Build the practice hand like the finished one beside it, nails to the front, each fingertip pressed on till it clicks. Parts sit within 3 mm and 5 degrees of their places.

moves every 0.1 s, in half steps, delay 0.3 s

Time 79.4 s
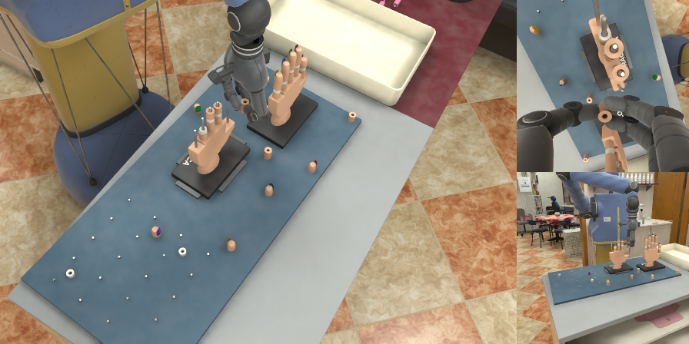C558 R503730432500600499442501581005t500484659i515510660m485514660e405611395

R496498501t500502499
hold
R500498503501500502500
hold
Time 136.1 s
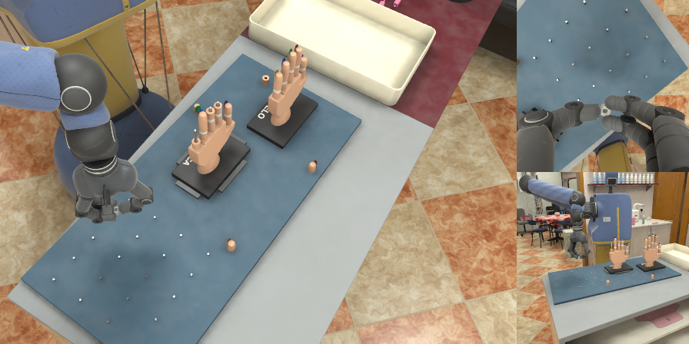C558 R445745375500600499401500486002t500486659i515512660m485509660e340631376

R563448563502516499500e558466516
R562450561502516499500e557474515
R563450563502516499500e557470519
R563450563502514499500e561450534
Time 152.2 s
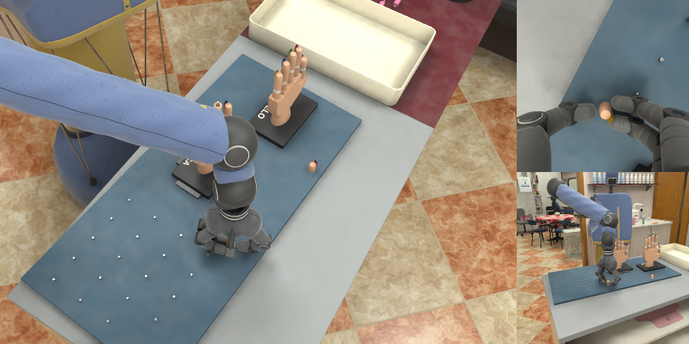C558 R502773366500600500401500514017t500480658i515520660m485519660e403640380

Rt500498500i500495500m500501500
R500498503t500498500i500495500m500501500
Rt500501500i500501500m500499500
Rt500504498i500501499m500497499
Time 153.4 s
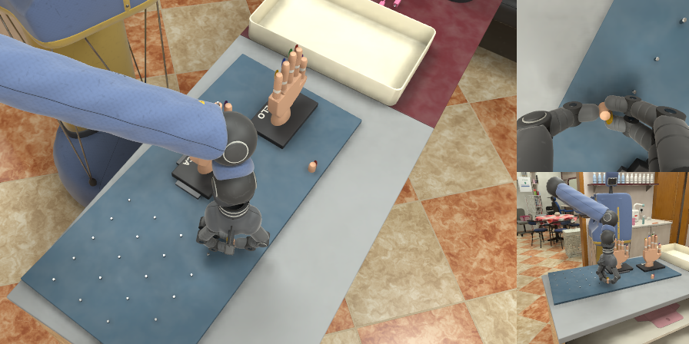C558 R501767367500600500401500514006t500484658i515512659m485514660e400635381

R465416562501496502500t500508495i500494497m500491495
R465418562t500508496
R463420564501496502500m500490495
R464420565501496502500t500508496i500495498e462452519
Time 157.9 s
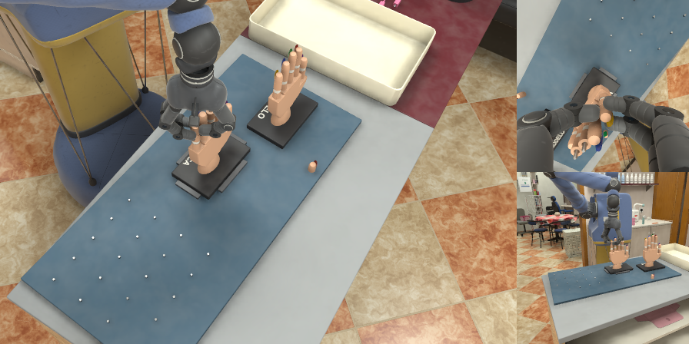C558 R482728410495600502400495507003t500485656i515509658m485513659e383608390

R500492503t500497499i500503499m500503499
Rt500497500i500504500m500504500
R501494504t500493502i500511501m500507500
Rt500495502i500510502m500506501
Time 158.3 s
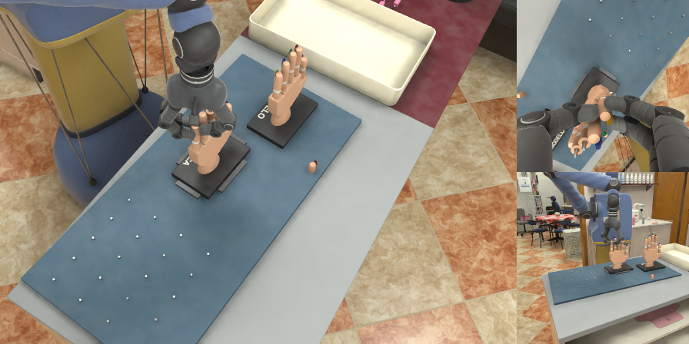C558 R482727410495600502400495507007t500483657i515510658m485515659e383608390

Rm500504501
R500496503m500501501
R500482503
R501464504500498500500
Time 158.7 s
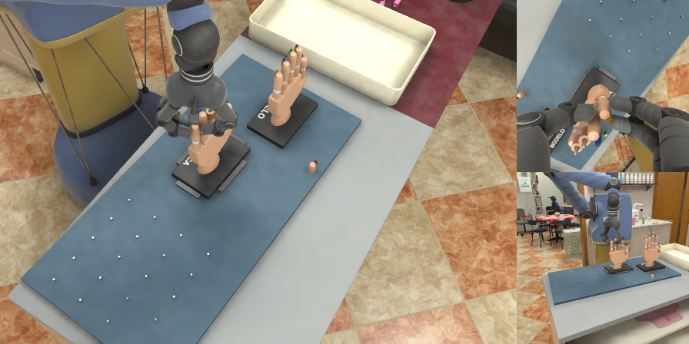C558 R482726410495600502400495507021t500477658i515520659m485521659e383608391

R502448509500496500500e493472518
R504442515499494498500
R504448535499484498500
R503466553500472500500
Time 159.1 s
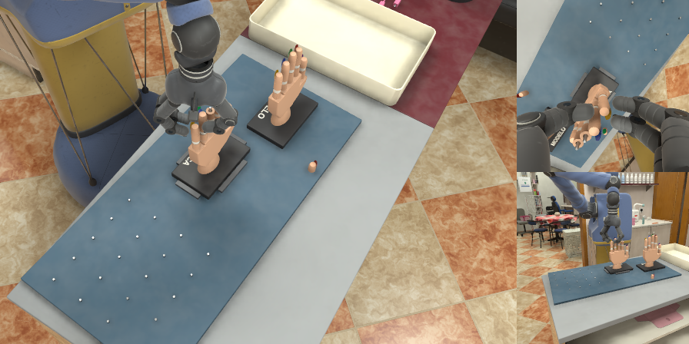C558 R482722410495600502400495506024t500476658i515522660m485522660e382604393

R498500570500458500500
R489534578499450498500
R488558577500444497500e518512497
R491570570502440499500
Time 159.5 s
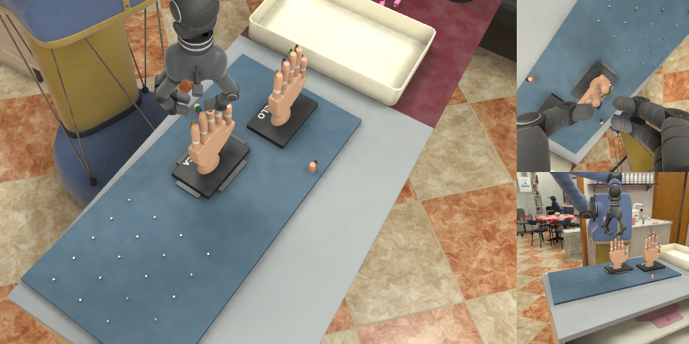C558 R482713416496600501400496494024t500476658i515523660m485522660e381599396

R494578568502438499500
R496580564502440499500
R496578564502440499500e544532489
R495580562502438499500e546530490
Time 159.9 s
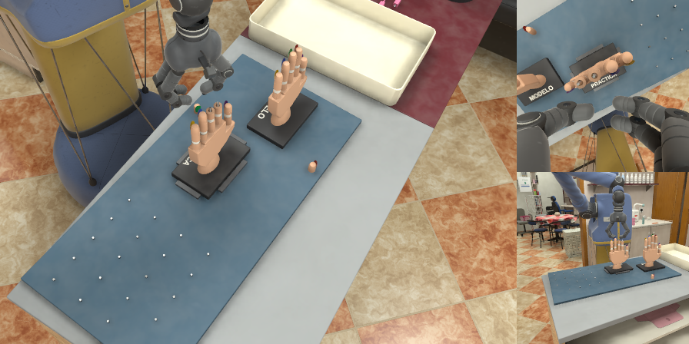C558 R480724432497600499412497453024t500476658i515523660m485522660e386600397

R496580561502438499500e552536493
R498578560503440498500e555542493
R498572557503446498500
R496562548502452499500
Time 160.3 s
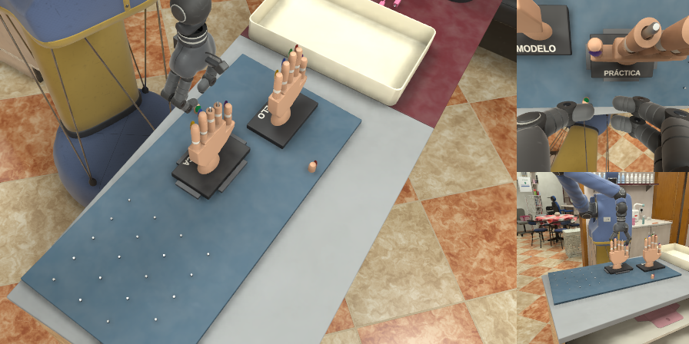C558 R479742445499600499443498418024t500476658i515523660m485522660e398606396

R498546537502464499500
R498528524502478499500
R498512511500490500500
R499502506
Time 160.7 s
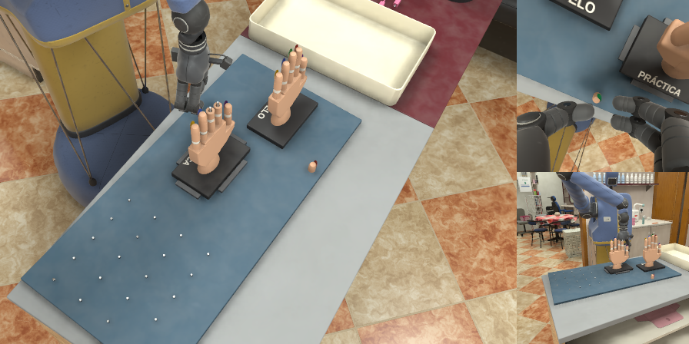C558 R478760458500600500484500401024t500476658i515523660m485522660e412616396

hold
hold
R501510502
R501524502
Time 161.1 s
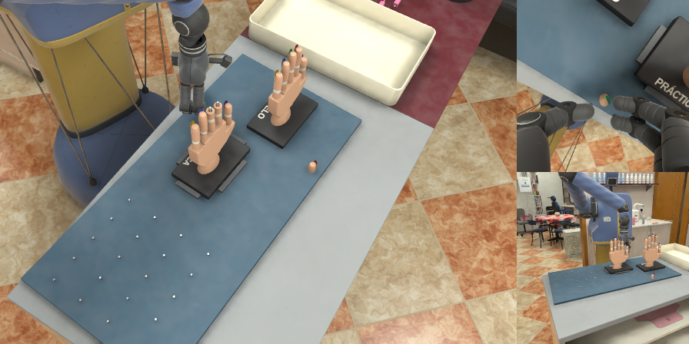C558 R478763460500600500491500400024t500476658i515523660m485522660e414617396

R501532502e515524493
R500534503e515524493
R501528504499500498500e512524493
R500520503t500505500i500496500m500496500e507518492
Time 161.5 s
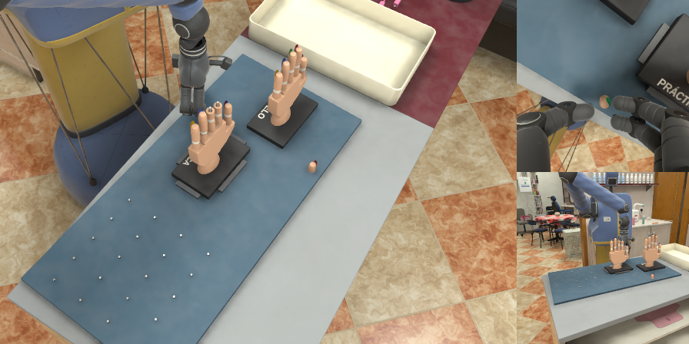C558 R478766460500600500491500400024t500476658i515523660m485522660e416620396

R498510501m500495500
Rt500505500i500495500m500495500
Rt500503500i500495500m500495500
R502498503t500503500i500495500m500495500
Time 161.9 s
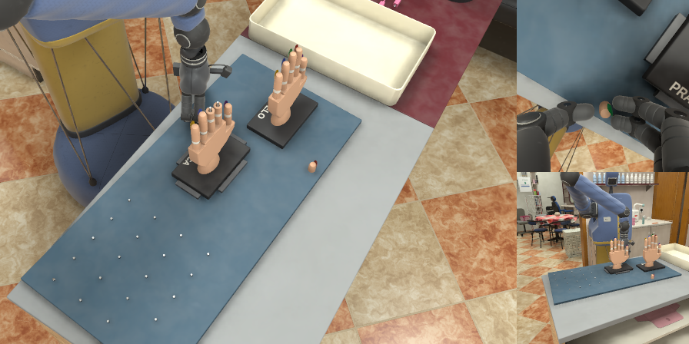C558 R478772460500600500491500400019t500479658i515521660m485521660e419623395

Ri500495500m500495500
Rt500498500i500501500m500495500
Ri500501500m500495500
Rt500501499i500498499m500500499
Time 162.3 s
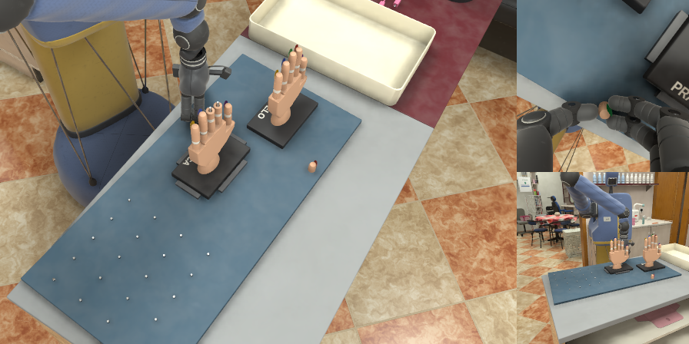C558 R478773460500600500491500400011t500483658i515516660m485515660e419623395

Rt500504498m500500499
Rt500506498i500496499
R500494503m500498498
R500480500500502500500t500504498i500495498m500497498
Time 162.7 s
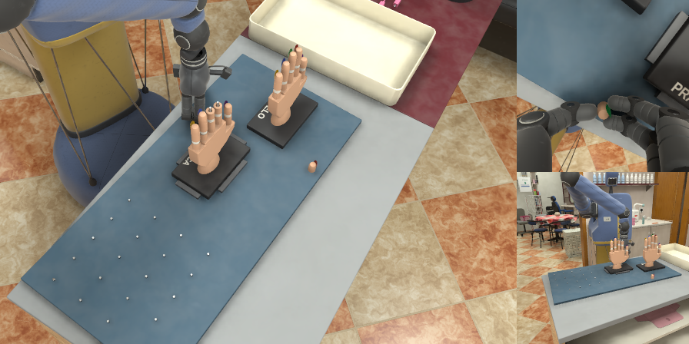C558 R478773460500600500491500400009t500482658i515515660m485512660e419624395

R502460499500508500500t500505498i500494497m500496498
R503438490500528500500
R507424480500548500500i500494497m500496498e451460502
R513416470500568500500t500506497i500493497e446458501
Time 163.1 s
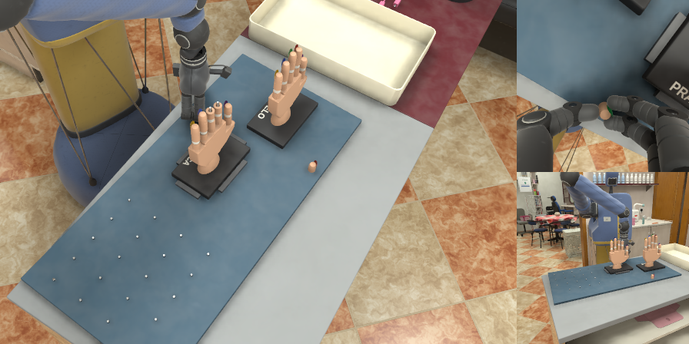C558 R478771460500600500491500400007t500484658i515515660m485512659e418622395

R513416465500580500500t500507497m500495498e446466498
R515420463501584502500t500508496i500492496e449474496
R514422462501586502500i500491496m500495498e453476498
R515424463500586500500t500508496m500494498e459478499
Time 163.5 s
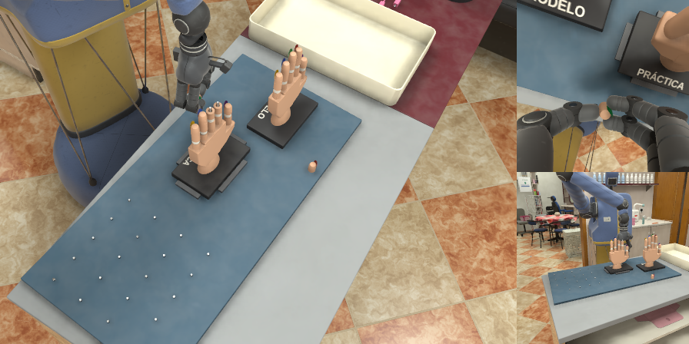C558 R480754454501600500451500413005t500485658i515514660m485511659e405612395

R513426465498584501500e463480501
R513428465500584500500e466484501
R512430463500584500500e470486500
R511434459498586501500e474488499
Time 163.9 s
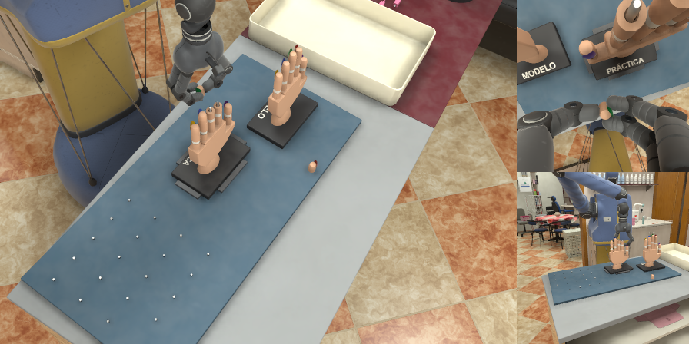C558 R483737445500600500408501461004t500485658i515514660m485510659e395606395

R513442457500584500500e479494499
R512450456500584500500e480498497
R510458454498584501500e484496499
R509464453498582501500e487478515
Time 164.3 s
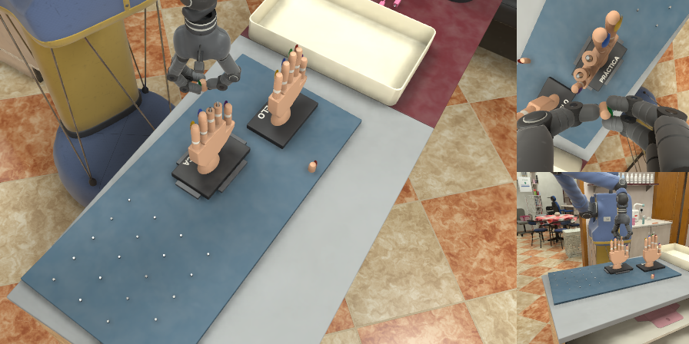C558 R485724437500600500401500516004t500485658i515514660m485510659e390604395

R507470457500576500500e488478514
R506478468499558498500
R504486479497538500500
R503494490498518501500i500490495m500496498
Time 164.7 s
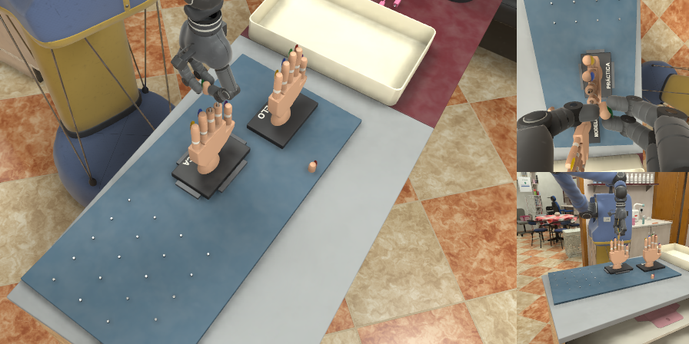C558 R488714425500600500435500576004t500485658i515514660m485510659e385600397

R503496500500506500500t500507497i500491496
Rt500505497i500493496m500498499
hold
hold
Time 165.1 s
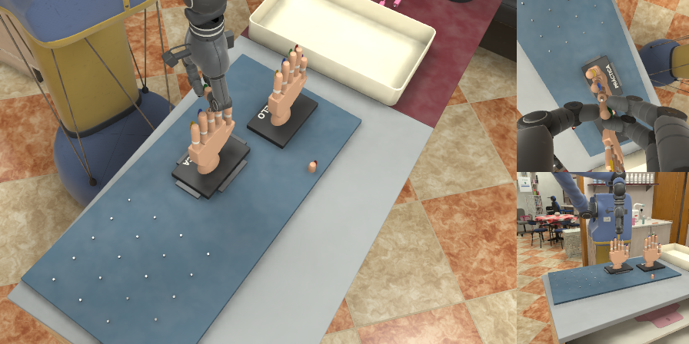C558 R489712421500600500456500590004t500485658i515514660m485510659e385600396

hold
R501510502502500503500
R502520499504500505500
R503524498504502505500
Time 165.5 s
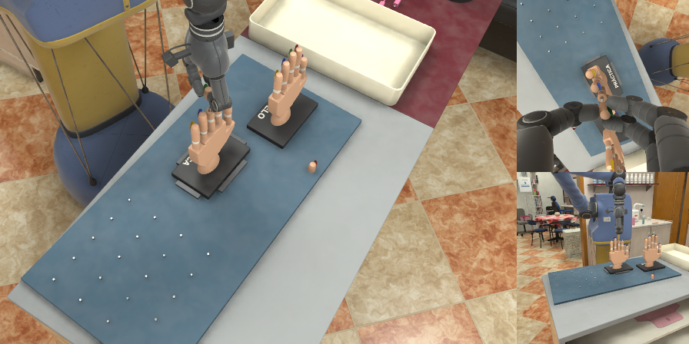C558 R489711421500600500456500590005t500485658i515514660m485510659e385600396

R504522499504502505500
R501518502
R500512503
R500508503
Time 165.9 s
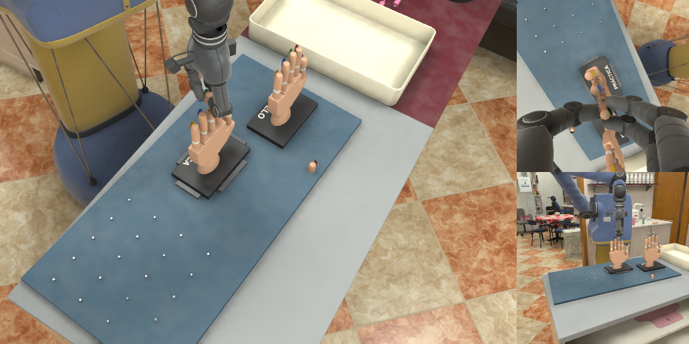C558 R489716420497600503457496590005t500485658i515514660m485510659e388604395

R500508503
R501506504500502500500
R501502504t500507497i500492495m500497499
Ri500491495
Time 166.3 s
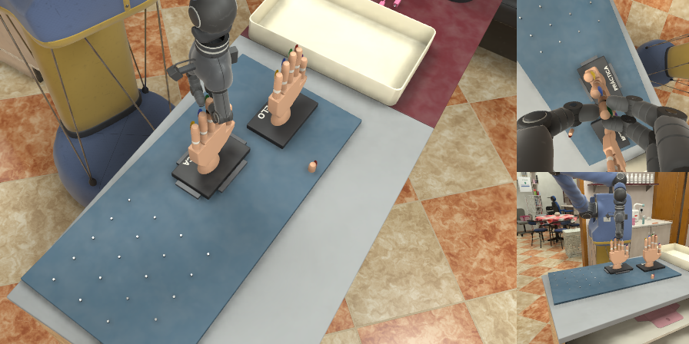C558 R489719420496600503457495590005t500485658i515514660m485510659e389605394

Rt500509496m500496498
R500500503
R500504503
R500510503i500490495e502506496
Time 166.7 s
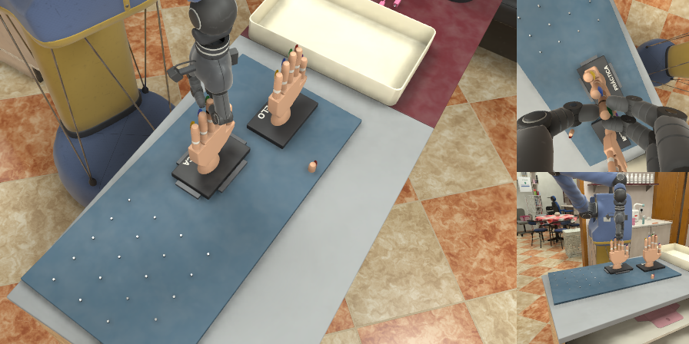C558 R489720420496600504458495591004t500485658i515513659m485510659e389605394

R500512503e502506496
R501514504e502510493
R501518504e503514490
R500520503e503514490
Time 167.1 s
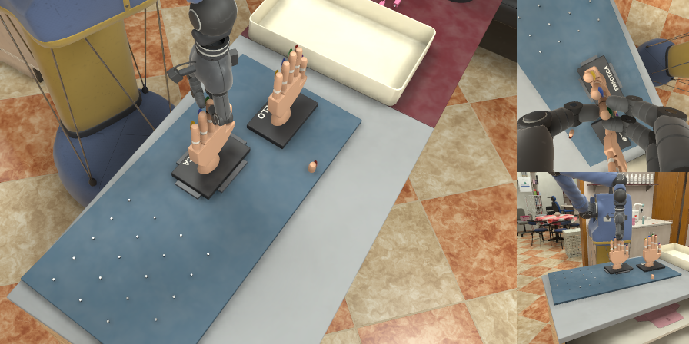C558 R489720420496600504458495591004t500485657i515513659m485510659e389605394

R500518503e501514492
R498520504500502500500i500492498m500495498e503516490
hold
hold
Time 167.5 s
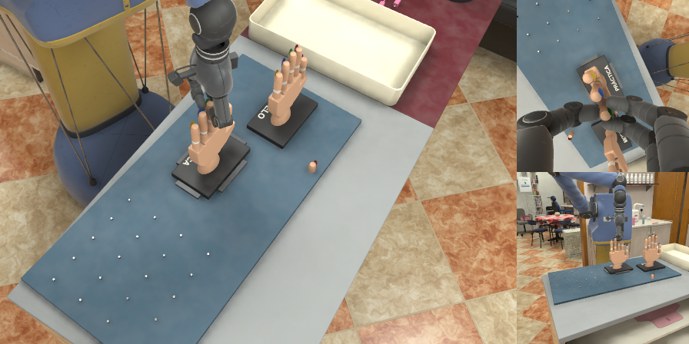C558 R489722420496600504458495591003t500485657i515513658m485509658e390606393

hold
R499510506t500506499i500494499m500497500
R499502506t500504500i500495500m500498500
R498498504t500501500i500498500m500499500
R498494504t500499499i500500499m500500499
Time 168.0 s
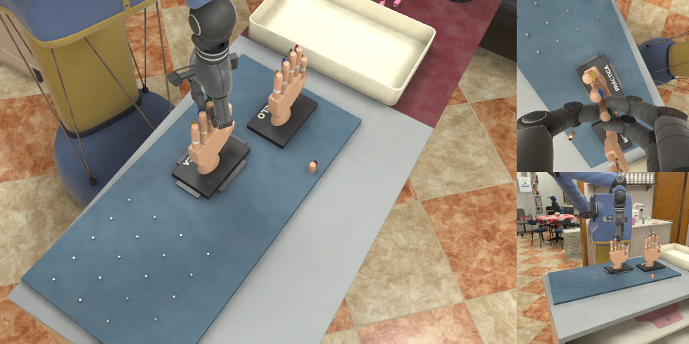C558 R489722420497600504459495591003t500485656i515513658m485509658e389607393

R499492506t500498499i500502499m500502499
R501492504t500497499i500503499m500503499
Rt500496500i500504499m500504499
R500494503t500493501i500507500m500511501
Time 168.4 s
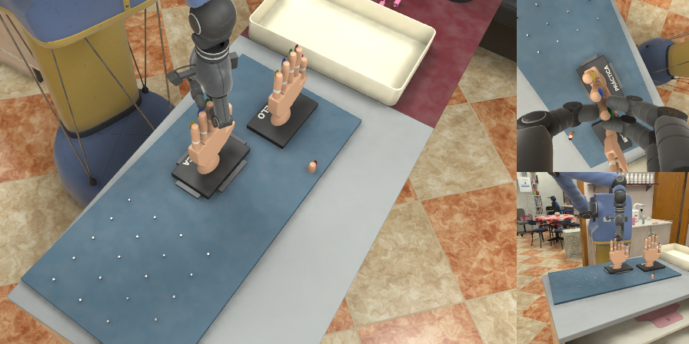C558 R489722420496600504459495591005t500484657i515514659m485510659e389606393

Rt500496502i500506501m500512502
Rt500497502m500508502
R501496504i500501501m500503501
R501480504
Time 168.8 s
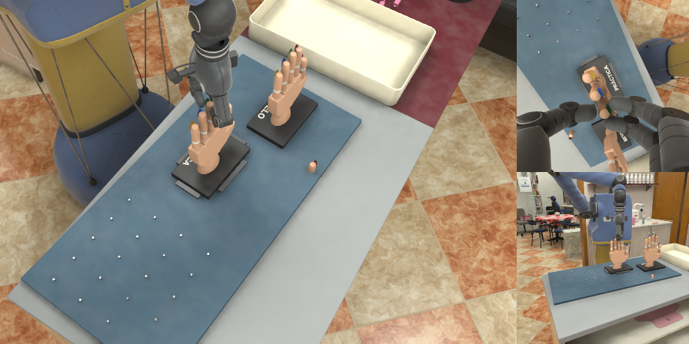C558 R489721420496600504459495591015t500479657i515519658m485515658e389606393

R502464503
R508454504500508500500e497478515
R519456508500520500500e507464530
R540480510499542498500e531476527
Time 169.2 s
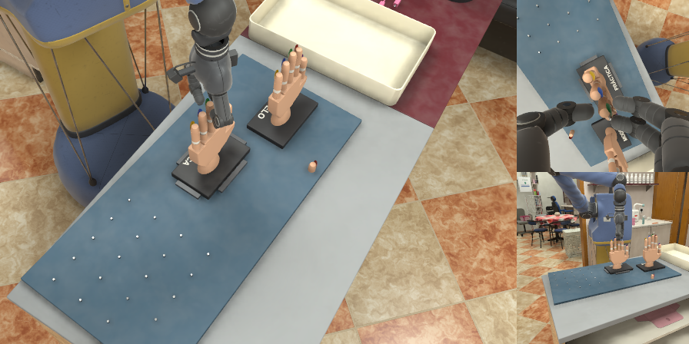C558 R489719420496600504459495591024t500476658i515523660m485523660e389605394

R563508510497564500500e552510508
R574540504497576500500e567544489
R578560501499580498500e573562480
R576568497499578498500e573570480
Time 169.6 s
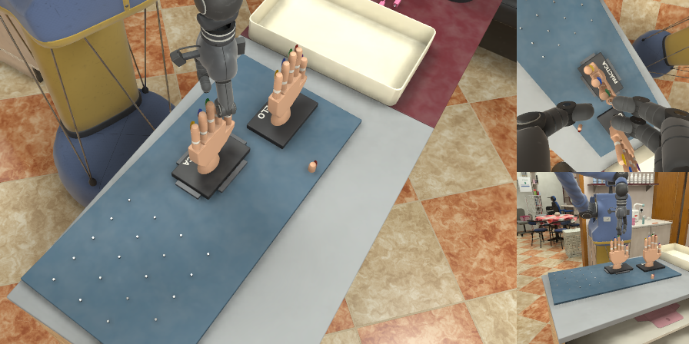C558 R495712421498600504481496598024t500476659i515523660m485523660e394600399

R573572497498578497500e572572483
R572572498496576498500e570574487
R572572498496576498500e572574493
R573574497497574500500e572578495
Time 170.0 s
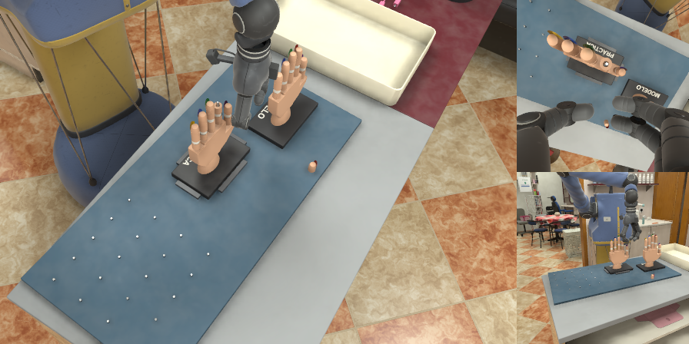C558 R512726421499600504540497592024t500476659i515523660m485523660e411614397

R572574495499574498500e573580500
R572578495497574500500e570570509
R570574497497574500500e574554524
R566566497497568500500e567552525
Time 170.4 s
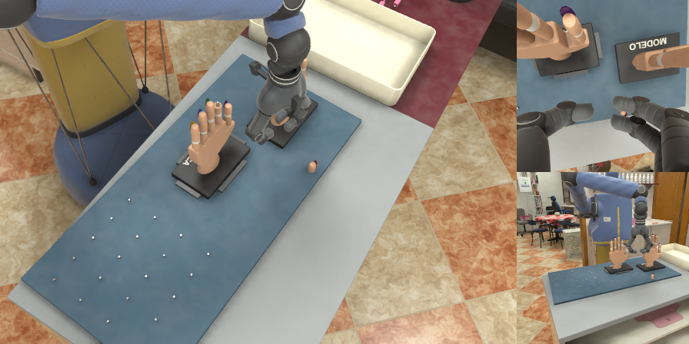C558 R526740420500600502579499561024t500476659i515523660m485523660e423625397

R556556498496556498500e553554517
R540542497498542497500
R526526498499528498500
R511512502499514498500
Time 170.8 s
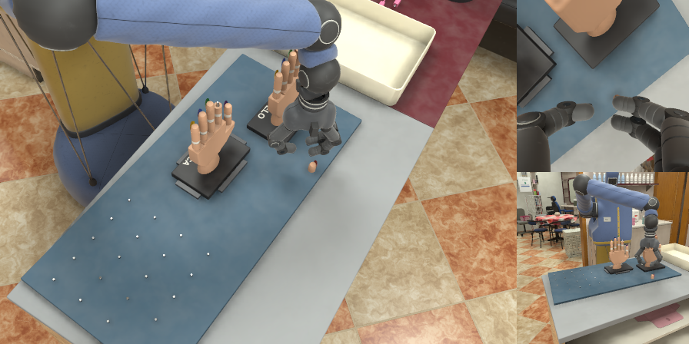C558 R543758419499600501600501506024t500476659i515523660m485523660e442640402

hold
hold
R501508502
R501522502
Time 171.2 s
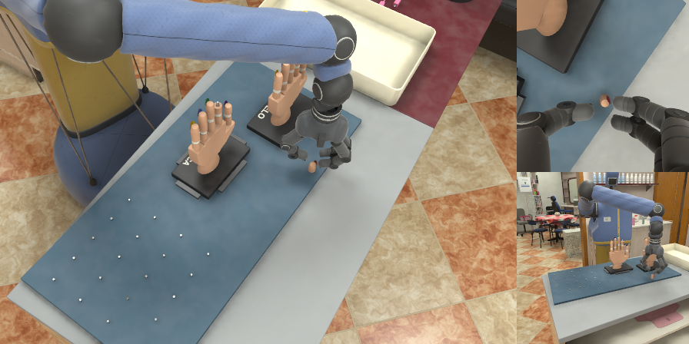C558 R548763418500600501599501488024t500476659i515523660m485523660e445645403

R501532502498498501500
R501534502
R501528502
R500518500499500498500t500505500i500496500m500496500
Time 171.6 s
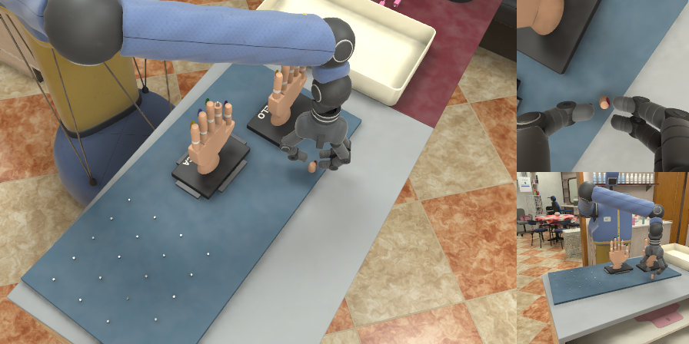C558 R548765418500600501599500488024t500476659i515523660m485523660e445647403

R500508503t500506500i500495500
R500502503i500495500m500495500
R500500503t500503500i500495500m500495500
Rt500503500i500495500m500495500
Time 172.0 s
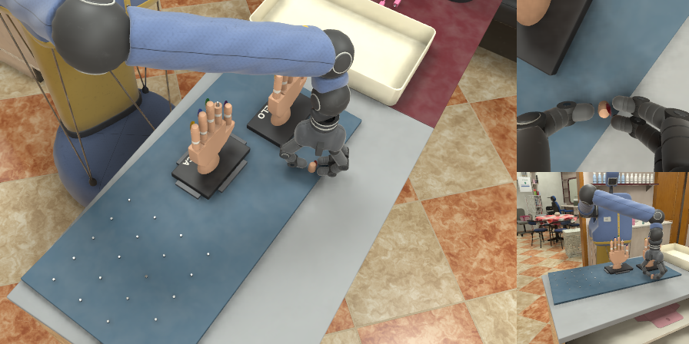C558 R548772418500600500599500488022t500477659i515522660m485522660e446651402

Ri500495500m500495500
Rt500503500i500495500m500495500
Rt500498500i500501500m500495500
Rt500501499i500499499m500500499
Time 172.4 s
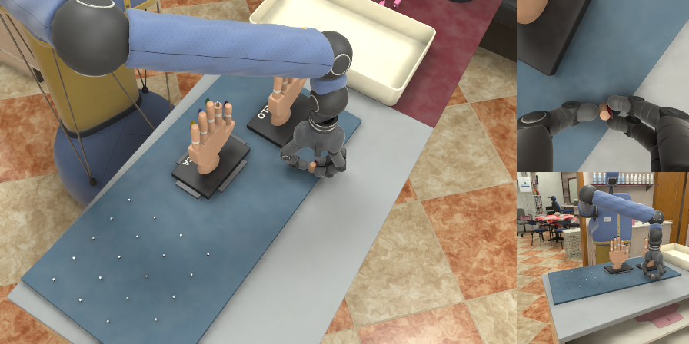C558 R548773418500600500599500488011t500482659i515515660m485516660e446651402

R500496503t500503497i500498498m500499498
R500482503500498500500t500506497i500496498m500498498
R495464504500494500500t500506497i500495498m500496498e495478504
R482446503500482500500t500506497i500494498e484458502
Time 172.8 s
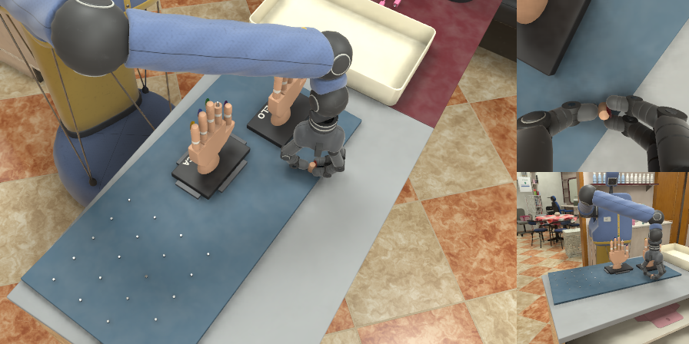C558 R548773418500600500599500488009t500482659i515514660m485513660e446651402

R466432505500468500500m500495498
R454422505500452500500t500506498
R442420506501440502500t500506497i500495497m500494497
R436424509500434503500t500507497i500494497m500493497e445426497
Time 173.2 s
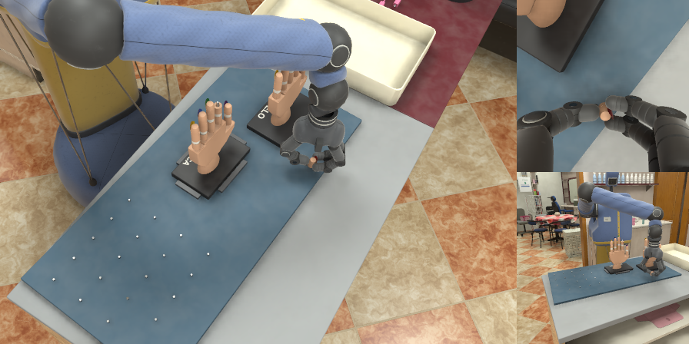C558 R547766418500600500600500495006t500485657i515512659m485513659e444645402

R434426510500432503500t500508496e443424501
R433426511500428503500i500493497m500492497e440428500
R433426511500426503500t500508496e437430503
R433430514501426502500e438432507
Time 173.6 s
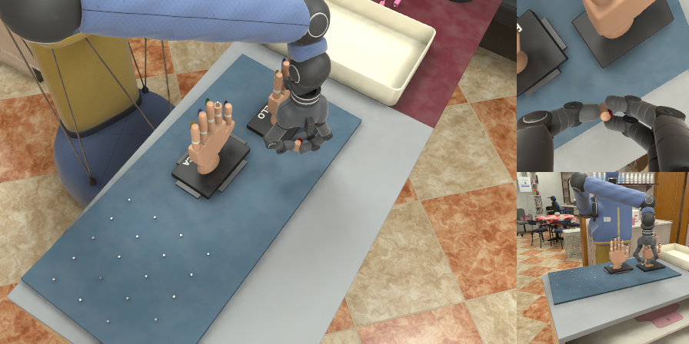C558 R535750419501600500593499536004t500485658i515512659m485513659e431630400

R433432518501424502500e437434510
R434434523500422503500e438438515
R434436525500422503500e441440518
R435442527500422503500e441446518
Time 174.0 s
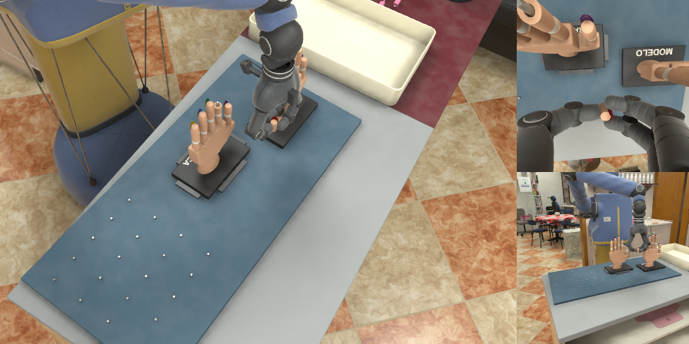C558 R520734421501600500561500580004t500485658i515511659m485512660e417613400

R437446523500424503500e441450518
R441458515500430503500e445460514
R446468508501438504500e452468509
R461480505502454503500e465480507
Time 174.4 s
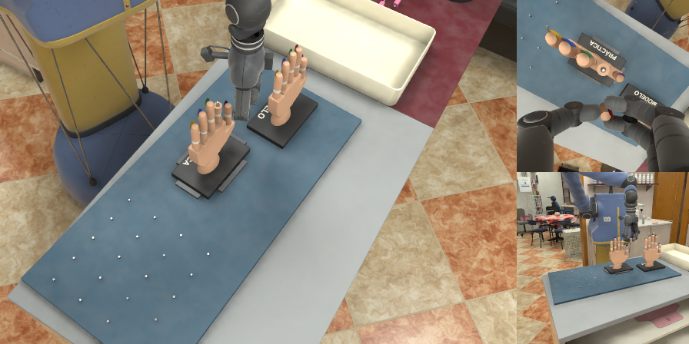C558 R505721425501600500505500600004t500485658i515511659m485512660e402599404

R476488501501470502500m500492495
R490494500500484500500
R498496501
hold
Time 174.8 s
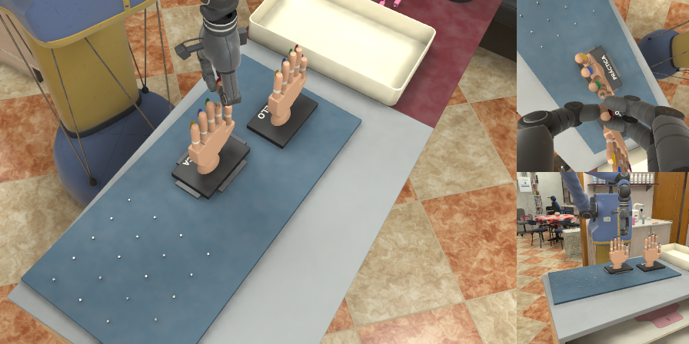C558 R493714427500600500460500592003t500485658i515511659m485512660e390591406

hold
R501508502503500500500
R503518498506498498500
R504524495508496497500
